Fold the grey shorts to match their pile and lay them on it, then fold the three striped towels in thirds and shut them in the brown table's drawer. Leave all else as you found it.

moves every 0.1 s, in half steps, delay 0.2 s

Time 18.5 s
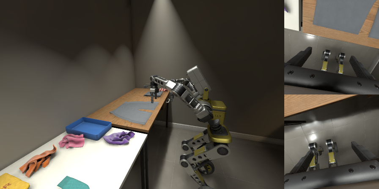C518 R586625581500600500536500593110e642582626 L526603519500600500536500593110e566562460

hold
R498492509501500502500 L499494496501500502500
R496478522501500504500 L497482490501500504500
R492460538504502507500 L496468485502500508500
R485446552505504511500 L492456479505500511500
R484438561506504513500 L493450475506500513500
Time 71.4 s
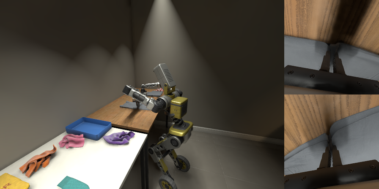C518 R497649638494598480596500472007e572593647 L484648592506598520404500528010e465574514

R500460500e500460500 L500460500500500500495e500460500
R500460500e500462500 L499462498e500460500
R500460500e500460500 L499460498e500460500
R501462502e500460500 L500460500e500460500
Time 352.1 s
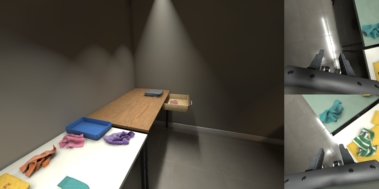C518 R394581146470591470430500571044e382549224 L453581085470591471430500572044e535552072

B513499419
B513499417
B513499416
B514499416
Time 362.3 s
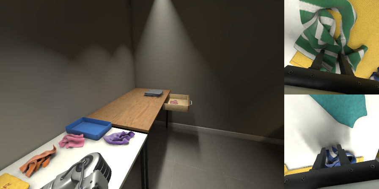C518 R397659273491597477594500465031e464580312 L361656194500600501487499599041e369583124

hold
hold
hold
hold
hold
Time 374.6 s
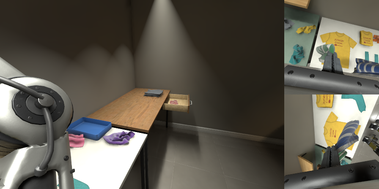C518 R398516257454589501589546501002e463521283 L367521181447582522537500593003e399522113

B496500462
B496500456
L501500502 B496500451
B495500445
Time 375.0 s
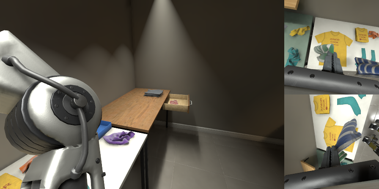C518 R407516265454589506588546492002e474521284 L369521191449582527547500588003e393522120

B494501440
B494501436
R502500499 B494500432
B494500428
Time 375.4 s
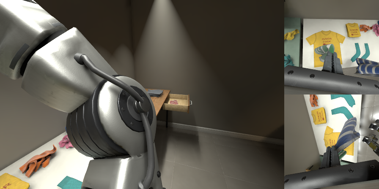C518 R427516275456589515585546475002e498521280 L375521211456582537563500577003e384522137

L501500502 B493501425
B493501422
B493500420
B493500418
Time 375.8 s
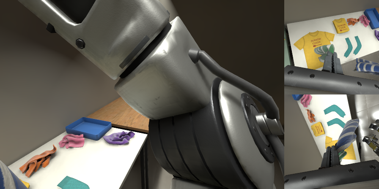C518 R449516281460589523578546458002e516521274 L384521229464582545577500563003e379522152

R502500501 B492501417
B492501417
B492500417
B493500417
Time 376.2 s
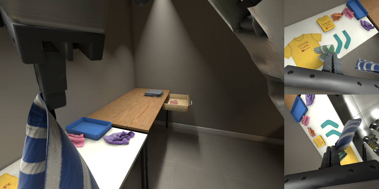C518 R480516283468589534563546438002e545521254 L404521251478582553592500539003e378522181

B493501418
B493501420
B493501423
B493500425
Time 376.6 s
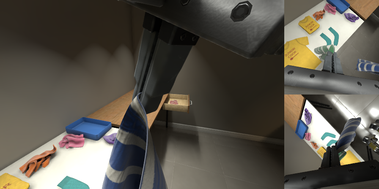C518 R505516278476589540548546426002e560521238 L423521264490582557598500518003e381522198

B494500428
B494500432
R498500501 B494501437
B494501441
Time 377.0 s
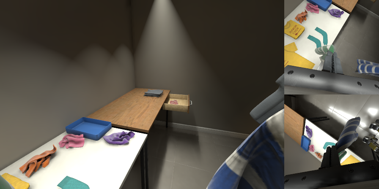C518 R530516266487589545528546416002e575521210 L448521272504582557600500493003e392522222

B495500446
B496500452
B497500457
R498500501 B497500463
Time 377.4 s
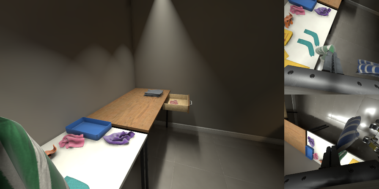C518 R543516255494589546515546413002e579521196 L463521274513582556597500478003e400522232

B497500469
B497500476
L498500499 B498500483
R499500502 B499500489
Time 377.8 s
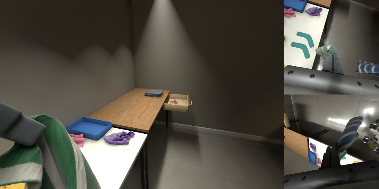C518 R552516247499589546505546412002e581521183 L474521274519582554594500467003e407522240

L498500501
B502500500
B505500501
B508500500
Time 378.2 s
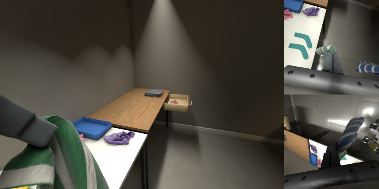C518 R554516245500589546503546411002e581521179 L477521274521582554594500465003e409522242

L501500502 B512500499
B515500500
B519500500
B522500500
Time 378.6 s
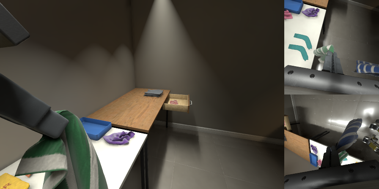C518 R556516249500589546503546411002e583521184 L478521279521582554594500465003e411522246

B525500500
R500500500 B528500500
B531500500
B534500500
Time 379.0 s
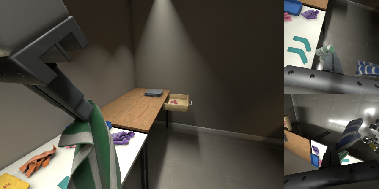C518 R559516258500589546503546411002e586521191 L482521287521582554594500465003e414522253

B537500500
B541500499
R501500502 B544500499
B546500500
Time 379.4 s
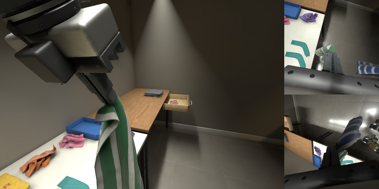C518 R565516272500589546503546411002e591521205 L487521302521582554594500465003e419522267

B548500500
B551500500
B554500500
B556500500
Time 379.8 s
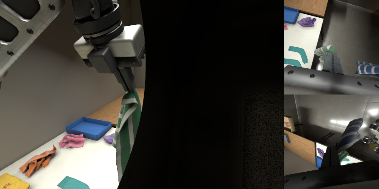C518 R573516294500589546503546411002e601521229 L496521324521582554594500465003e429522291

B558500500
B560500499
B562500499
B564500500
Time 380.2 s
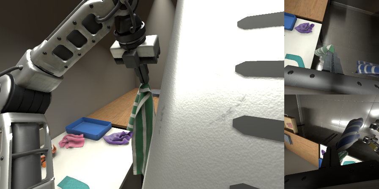C518 R583516318501589546503546411002e610521253 L506521347521582554593500465003e438522315

B566500500
B568500500
B569500500
B571500500
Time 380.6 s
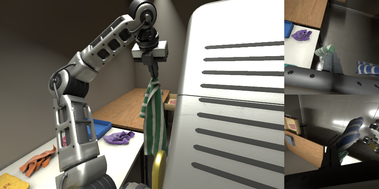C518 R592516341501589546503546411002e618521273 L515521371521582554593500464003e446522335

B572500499
B573500499
B573500500
B574500500
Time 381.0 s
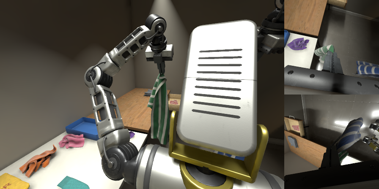C518 R604516371501589546503546411002e630521301 L527521400521582554593500464003e458522364

B575500500
B575500500
B575500500
B576500499
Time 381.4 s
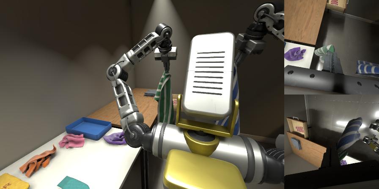C518 R616516401501589546503546411002e642521332 L539521431521582554593500464003e470522395

B576500499
B576500500
B575500500
B574500500
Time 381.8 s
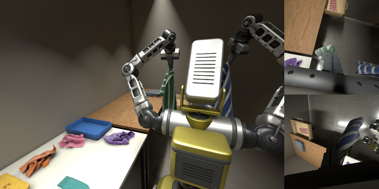C518 R630516436501589546503546411002e657521371 L553521466521582554593500464003e486522434

B574500499
B573500499
B572500500
B571500500
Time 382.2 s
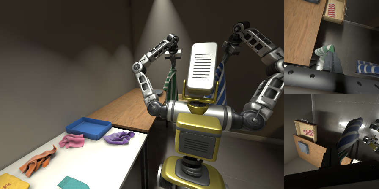C518 R643516466501589546502546411002e670521401 L566521496521582554593500464003e498522464

B570500500
B569500500
B567500500
B566500499
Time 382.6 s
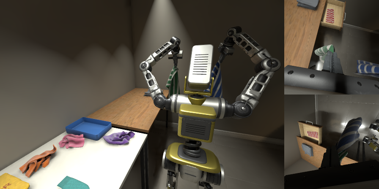C518 R653516492501589546502546411002e678521422 L576521521521582554593500464003e507522486

B564500499
B562500500
B559500500
B557500500
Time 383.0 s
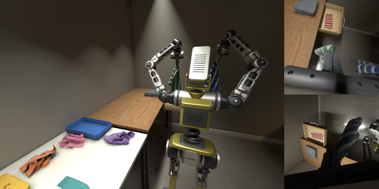C518 R664516518501589546502546411002e689521449 L587521548521582553593500464003e518522513

B555500500
B553500500
B550500499
B548500499
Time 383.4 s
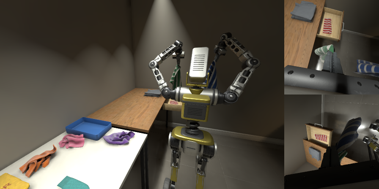C518 R673516542501589546502546411002e699521473 L596521571521582553593500464003e528522537

B545500500
B542500500
B539500500
B537500500
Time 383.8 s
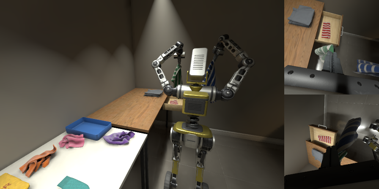C518 R681516561501589546502546411002e707521493 L604521591521582553593500464003e536522557

B534500500
B530500500
B527500500
B524500500
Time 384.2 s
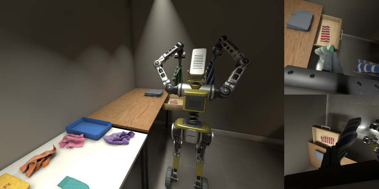C518 R688516577501589546502546411002e714521511 L611521607521582553593500464003e543522575

B520500500
B517500500
B514500500
B511500500
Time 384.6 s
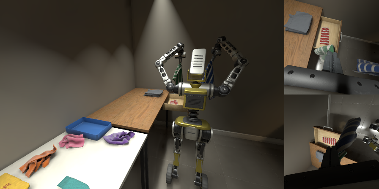C518 R691516585501589546502546411002e717521518 L614521615521582553593500464003e546522582

B507500500
hold
B501500501
B501500506
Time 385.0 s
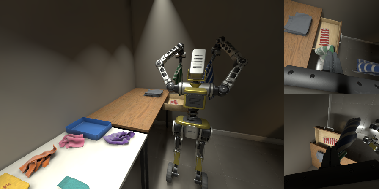C518 R692516589501589546502546411002e719521522 L615521619521582553593500464003e548522587

B502500513
B504500520
B505500526
L498500501 B506500533
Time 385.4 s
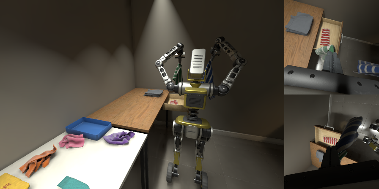C518 R690516591500589546504546411002e719521525 L613521619520582554594500466003e547522586

R498500501 B507500539
B508500545
B508500551
B509500556
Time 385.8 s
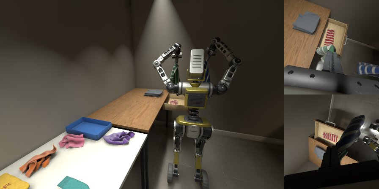C518 R682516600495589546514546412002e718521537 L602521620514582556597500476003e540522581

B510501560
R498500501500498500500 B511501565
L498500501 B512501569
B512501573
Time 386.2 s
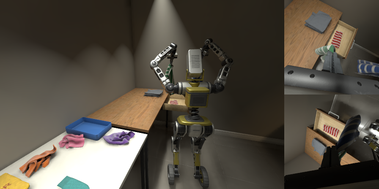C518 R667516614487589544529546416002e713521557 L585521619504582557600500494003e531522570

B513501576
B513501579
B514501581
B514501582
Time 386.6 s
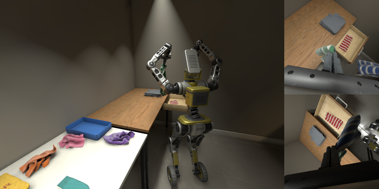C518 R640516629475589539550546427002e698521588 L559521613489582556598500520003e520522550

B514501583
B514501583
L499500498 B514501583
B514501582
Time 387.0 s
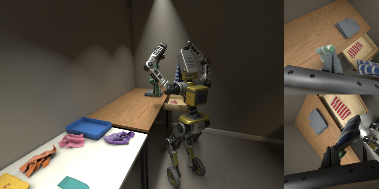C518 R615516636467589533565546440002e684521606 L540521602477582553591500541003e515522534

B513501581
B513501579
R500498500 B513501577
B513501574
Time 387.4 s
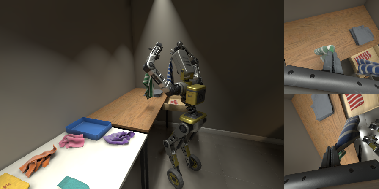C518 R586516637460589524578546458002e659521625 L521521585464582545578500562003e514522513

B512501571
B511501567
B510500562
R502500499 B510500557
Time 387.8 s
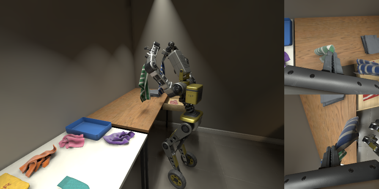C518 R560516631456589514586546476002e633521637 L508521567455582536562499578003e518522495

L501500502 B509500553
B508501547
B507501541
B506500535
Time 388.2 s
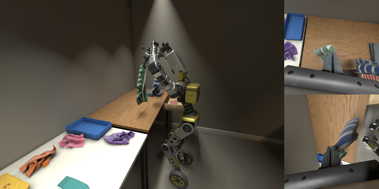C518 R541516624454589506588546491002e612521641 L502521551450582528548500588003e524522481

B505500529
B504500522
L501500502 B502500516
R502500501 B501500509
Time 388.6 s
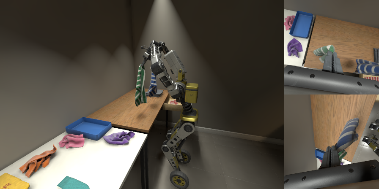C518 R530516617454589501589546501002e597521642 L499521540447582522538500592003e529522472

hold
hold
hold
hold
